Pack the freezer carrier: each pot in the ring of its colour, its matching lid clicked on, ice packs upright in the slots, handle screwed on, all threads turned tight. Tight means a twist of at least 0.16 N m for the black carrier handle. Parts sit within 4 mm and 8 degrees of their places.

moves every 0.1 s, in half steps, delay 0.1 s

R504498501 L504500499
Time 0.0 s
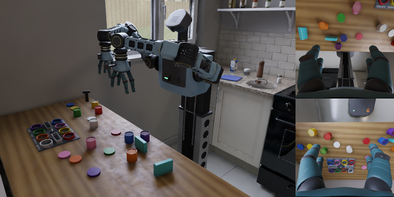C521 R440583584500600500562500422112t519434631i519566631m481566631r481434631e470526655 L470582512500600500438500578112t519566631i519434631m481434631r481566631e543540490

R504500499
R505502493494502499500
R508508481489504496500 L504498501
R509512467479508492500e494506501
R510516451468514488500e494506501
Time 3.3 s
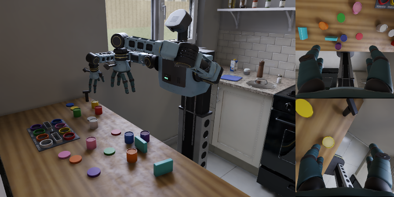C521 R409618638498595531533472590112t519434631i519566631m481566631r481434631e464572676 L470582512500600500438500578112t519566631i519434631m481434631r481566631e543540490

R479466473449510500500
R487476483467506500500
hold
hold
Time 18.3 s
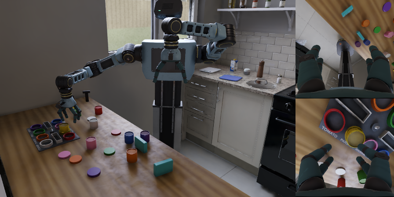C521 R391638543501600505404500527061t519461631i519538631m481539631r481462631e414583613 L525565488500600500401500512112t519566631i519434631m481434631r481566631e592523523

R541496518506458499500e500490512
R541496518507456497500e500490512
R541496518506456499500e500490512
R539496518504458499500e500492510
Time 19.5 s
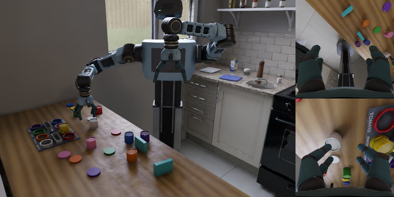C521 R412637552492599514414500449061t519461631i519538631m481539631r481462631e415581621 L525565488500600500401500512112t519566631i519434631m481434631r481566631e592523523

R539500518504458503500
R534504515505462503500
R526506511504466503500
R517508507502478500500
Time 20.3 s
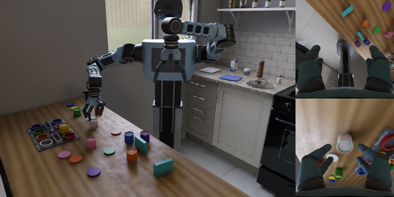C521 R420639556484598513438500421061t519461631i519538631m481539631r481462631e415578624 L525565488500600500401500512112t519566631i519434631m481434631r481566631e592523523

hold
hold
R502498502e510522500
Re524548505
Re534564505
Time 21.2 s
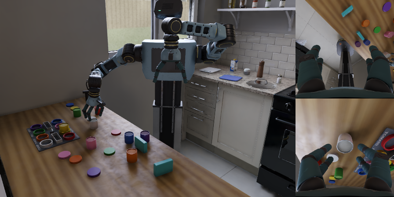C521 R420639556484598513438500422061t519461631i519538631m481539631r481462631e421589625 L525565488500600500401500512112t519566631i519434631m481434631r481566631e592523523

R502524500500500502500t500504500i500496500m500497500r500504500e491486496
R502546500t500505500i500495500m500495500r500505500e487480495
R502552502500500502500t500505500i500495500r500505500
R502540502500500502500t500505500i500495500m500495500r500505500
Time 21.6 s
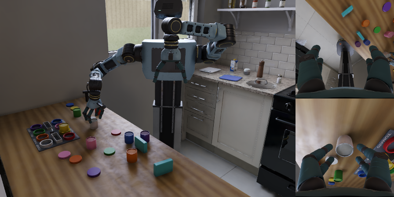C521 R420645556484598513438500422054t519465631i519535631m481536631r481465631e420588624 L525565488500600500401500512112t519566631i519434631m481434631r481566631e592523523

R504522503t500505500i500495500m500495500r500505500
Rt500505500i500495500m500495500r500505500
Rt500505500i500495500m500495500r500505500
Rt500505500i500495500m500495500r500505500
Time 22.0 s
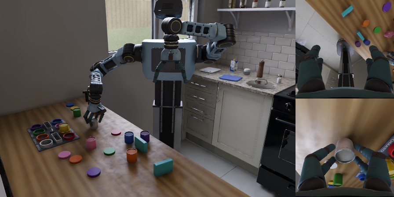C521 R420649556483598513438500422043t519471631i519530631m481531631r481470631e420587624 L525565488500600500401500512112t519566631i519434631m481434631r481566631e592523523

Rt500505500i500495500m500495500r500505500
Rt500505500i500495500m500495500r500505500
Rt500502500i500495500m500494500r500505500
R502496500t500502499i500496499m500495499r500504499
R498482500500498500500t500506498i500489497m500489497r500511497
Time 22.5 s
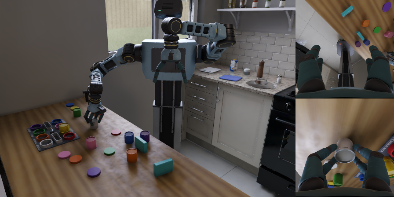C521 R420649556483598513438500422035t519475631i519526632m481527632r481474632e420587624 L525565488500600500401500512112t519566631i519434631m481434631r481566631e592523523

R493464495500496500500t500511497i500484495m500484495r500517495
R480446480500492500500t500511497i500483495m500483495r500517495
R462434464500490500500i500484495m500484495
R442434444498490500500
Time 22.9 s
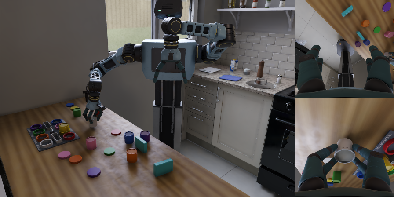C521 R418644554483598513440500420032t519477631i519524631m481525631r481476631e419587623 L525565488500600500401500512112t519566631i519434631m481434631r481566631e592523523

R426442430498490500500
R416456420498488500500e454442422
R415466416500488500500e455428418
R414476418498488500500e464430415
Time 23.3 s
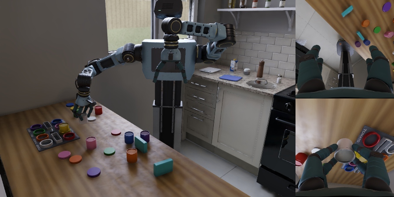C521 R406634542483598511445500416032t519477631i519524631m481525631r481476631e413581613 L525565488500600500401500512112t519566631i519434631m481434631r481566631e592523523

R412482421498490502500e483470419
R407488423498492502500
R408496417498490502500
R411506413498488500500
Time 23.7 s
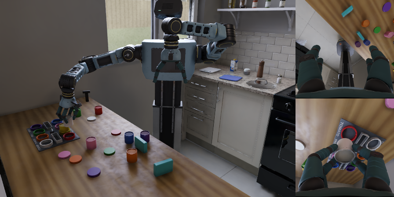C521 R390631527483598510450500413031t519477631i519524631m481525631r481476631e409574598 L525565488500600500401500512112t519566631i519434631m481434631r481566631e592523523

R415516412498486502500
R426528420498486502500
R441538435497488504500
R465538460499490504500
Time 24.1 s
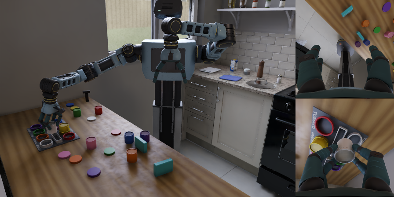C521 R373633512484598508456501410031t519477631i519524631m481525631r481476631e415581577 L525565488500600500401500512112t519566631i519434631m481434631r481566631e592523523

R485534481499492504500
R497522495
hold
hold
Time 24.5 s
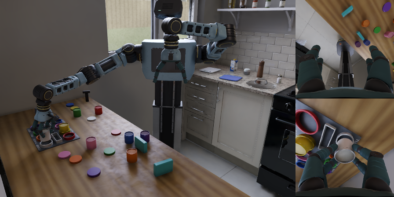C521 R368640506483598507461500408031t519477631i519524631m481525631r481476631e419580567 L525565488500600500401500512112t519566631i519434631m481434631r481566631e593523523

hold
hold
hold
R505506503498500500500
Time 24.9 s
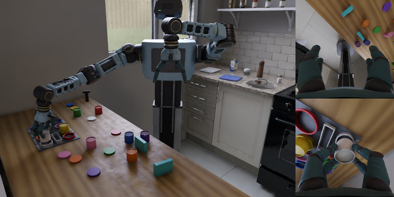C521 R368640506483598507461500408031t519477631i519524631m481525631r481476631e419581567 L525565488500600500401500512112t519566631i519434631m481434631r481566631e592523523

R505516505496500497500
R503526505496500497500
R503530505
R504528503498500500500
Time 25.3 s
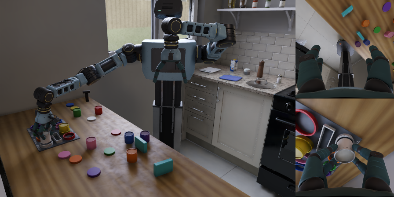C521 R368643506484599506461499408031t519477631i519524631m481525631r481476631e420581567 L525565488500600500401500512112t519566631i519434631m481434631r481566631e592523523

R505520503
hold
hold
hold
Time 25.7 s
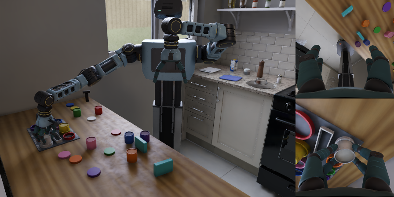C521 R368647506484599505461498408031t519477630i519524631m481524631r481476631e421582566 L525565488500600500401500512112t519566631i519434631m481434631r481566631e592523523

R502500502
hold
hold
R504498503t500507498i500488497m500488497r500513496
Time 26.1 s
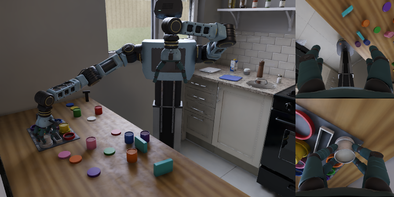C521 R368647506484599505461498408031t519477630i519524631m481524631r481476631e421582566 L525565488500600500401500512112t519566631i519434631m481434631r481566631e592523523

R504496503t500502499i500496499m500496499r500504499
R504494503t500499500i500501500m500501500r500499500
R504488503t500497500i500503500m500503500r500497500
R505470503t500495500i500505500m500505500r500495500
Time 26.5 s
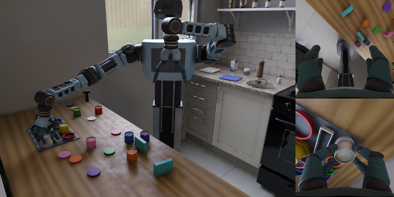C521 R368647506484599505461499408034t519476630i519526631m481526631r481474631e421582566 L525565488500600500401500512112t519566631i519434631m481434631r481566631e592523523

R504450509t500485500i500514500m500514500r500486500
R508436534i500512500m500512500r500488500
R513432566t499491500i500508500m500508500r500492500
R518442595
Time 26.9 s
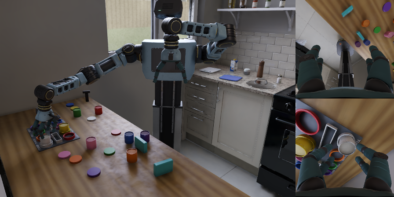C521 R369639509484599505461498408059t519462631i519537631m481537631r481463631e418582571 L525565488500600500401500512112t519566631i519434631m481434631r481566631e592523523

R519456610502500500500
R519470602e462436611
R516480583e469408586
R517484567e473356554
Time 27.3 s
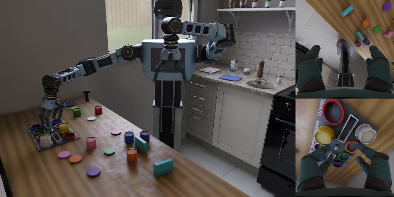C521 R371632527482598505461498408061t518461631i519538631m481538631r481462631e409576593 L525565488500600500401500512112t519566631i519434631m481434631r481566631e592523523

R520488563502498498500e491300516 Le496500499
R522488586502500498500e512290502
R523488609e531326508
R520488626500504498500e539370528
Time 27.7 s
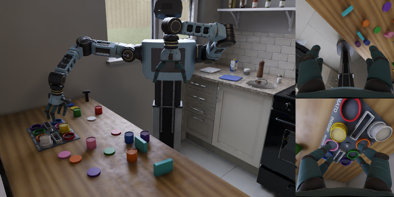C521 R375630539482598506463499407061t518461631i519538631m481538631r481462631e407544600 L525565488500600500401500512112t519566631i519434631m481434631r481566631e592523523

R518492634500504500500
R521496633
R521502629
R522506625502502500500
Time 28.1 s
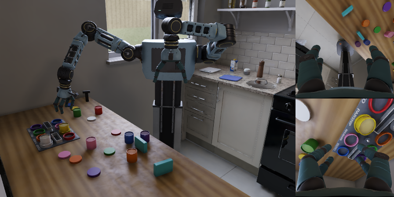C521 R378629562481598506462498408061t518461631i519538631m481538631r481462631e414523605 L525565488500600500401500512112t519566631i519434631m481434631r481566631e592523523

R523510623
R523514623
R521520618502500500500
R518530604
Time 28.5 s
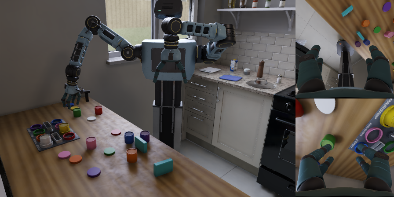C521 R381632584481598506461498408061t518461631i519538631m481538631r481462631e420515612 L525565488500600500401500512112t519566631i519434631m481434631r481566631e592523523

R514536582504500501500
R511536549e487510481
R508530524e484512477
hold
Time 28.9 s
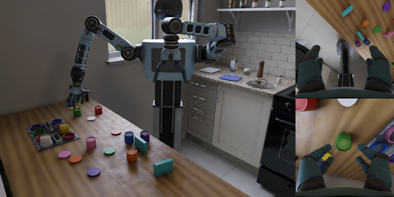C521 R383638597481598508461500408061t518461631i519538631m481538631r481462631e421515612 L525565488500600500401500512112t519566631i519434631m481434631r481566631e592523523

R504506503
hold
hold
hold
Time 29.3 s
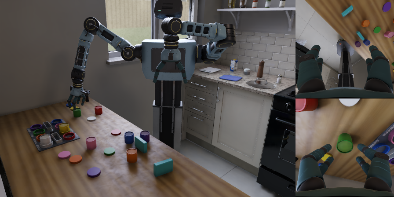C521 R383640597481598508461500408061t518461631i519538631m481538631r481462631e419516610 L525565488500600500401500512112t519566631i519434631m481434631r481566631e592523523

hold
hold
R500498500
R500498498
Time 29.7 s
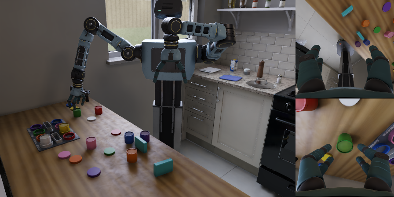C521 R383640597481598508461500408061t518461631i519538631m481538631r481462631e419516610 L525565488500600500401500512112t519566631i519434631m481434631r481566631e592523523

hold
hold
hold
R503524505t500505501i500495500m500495500r500505500
R503546505
